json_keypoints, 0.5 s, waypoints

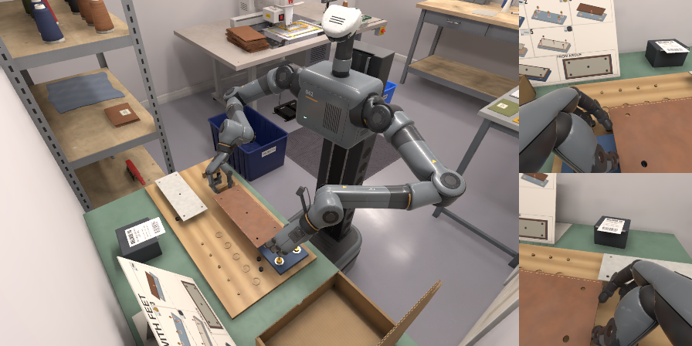R 545 -103 75, 7 52 -85, 96 -27 -8, 19, tips 14 21 123, 26 69 124, 6 44 73, -13 40 65. L 573 201 77, -3 -53 -85, -99 -7 8, 17, tips 15 -23 123, 26 -70 125, 6 -44 73, -13 -40 66. Base. Camera 997 610 884, -50 -56 -66, -74 67 -1
{"right": {"points": [536.7, -164.4, 177.2, 526.4, -97.4, 76.3, 563.5, -107.8, 73.0], "thumb": [14.3, 21.3, 123.1], "index": [25.6, 69.1, 124.2], "middle": [5.6, 43.7, 73.2], "ring": [-13.1, 40.1, 65.3]}, "left": {"points": [576.5, 264.0, 178.9, 554.5, 199.5, 78.4, 591.7, 202.2, 75.5], "thumb": [14.7, -23.0, 123.1], "index": [25.6, -69.9, 124.6], "middle": [5.6, -43.7, 73.3], "ring": [-13.1, -40.1, 65.6]}, "base": [0.0, 0.0, 0.000]}

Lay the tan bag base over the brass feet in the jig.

{"right": {"points": [545.1, -103.2, 168.1, 535.5, -34.9, 67.9, 573.6, -45.2, 65.0], "thumb": [17.1, 19.2, 124.1], "index": [25.8, 68.8, 124.4], "middle": [5.6, 43.5, 73.8], "ring": [-13.1, 40.1, 65.2]}, "left": {"points": [587.3, 309.2, 170.7, 564.3, 244.9, 70.2, 602.6, 246.8, 67.5], "thumb": [16.2, -22.5, 123.4], "index": [25.6, -69.2, 124.7], "middle": [5.6, -43.7, 73.9], "ring": [-13.3, -40.4, 66.2]}}
